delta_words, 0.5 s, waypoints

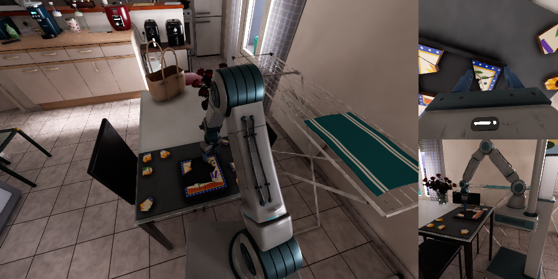R 12 685 511, 1 100 0, 79 0 62, 71. Base. Camera 1490, 0 74 68, 100 0 0

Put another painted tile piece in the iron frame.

R right 90 up 13 near 31 cw 8 close 9 B500500500
